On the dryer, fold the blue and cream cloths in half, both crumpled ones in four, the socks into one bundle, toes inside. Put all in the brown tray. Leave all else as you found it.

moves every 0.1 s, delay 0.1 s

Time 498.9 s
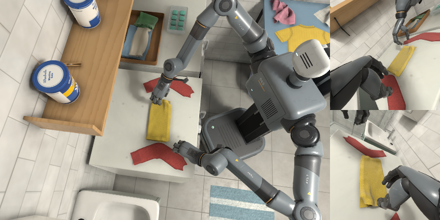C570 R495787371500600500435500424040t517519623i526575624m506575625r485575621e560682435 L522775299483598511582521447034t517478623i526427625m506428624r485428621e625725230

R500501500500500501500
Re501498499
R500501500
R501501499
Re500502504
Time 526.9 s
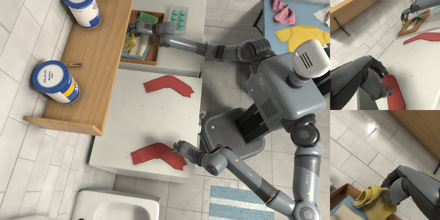C570 R452778466431572510429431510003t513541621i525559624m506562625r487555622e585787441 L522775299483598511582521447034t517478623i526427625m506428624r485428621e625726230

R515509498
R515511497
R515513498
R514514498
R513514499
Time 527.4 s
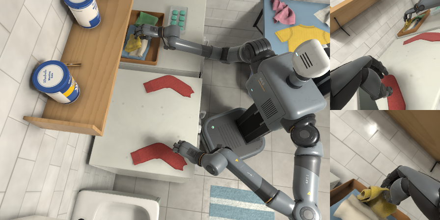C570 R460782465431572510429431510003t513541621i525559624m506562625r487555622e593790440 L522775299483598511582521447034t517478623i526427625m506428624r485428621e625726230

R511515499500500499500
R509515499499500497500
R508516498499500496500
R507516499500500497500
R507516499500500497500
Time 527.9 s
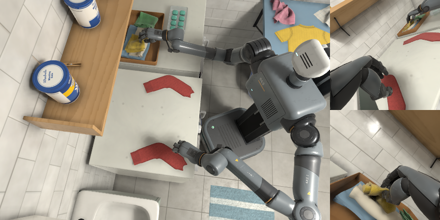C570 R466790464434574509426433511003t513541621i525559624m506562625r487555622e599792439 L522775299483598511582521447034t517478623i526427625m506428624r485428621e625726230

R506515499499500496500
R504511499499500496500
R502507500500500497500i499483493
R501504500500500498500
hold
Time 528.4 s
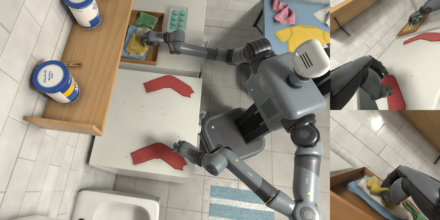C570 R469796463438578509423438511003t513541621i525559624m506562625r487555622e602792439 L522775299483598511582521447034t517478623i526427625m506428624r485428621e626726230

hold
R500501501500500497500m500488495
R500500500499500495500t506516493i499488495m500491496r500500499
R500499500499500494500t505500500i500498499m500498498r499506499
R501499500499500494500t504493502i500502500m500499499r499507499
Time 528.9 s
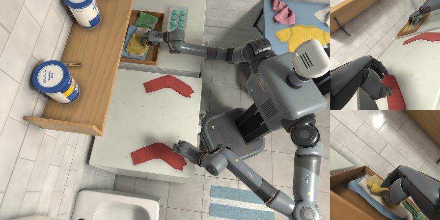C570 R469796464442581508420441511003t513541621i525558624m506562625r487555622e601791440 L522775299483598511582521447034t517478623i526427625m506428624r485428621e626726230

R502498500499500494500t504486502i501509500m500505499r499511500
R503498499499501494500t503491502i500505501m500501500r500504500
R505497499499500494500t502487501i501508501m500507500r499507500
R507495498499500495500t500497500i500502500m500503500r500502500
R509493499499500495500t499494500i501506500m500507500r499507500
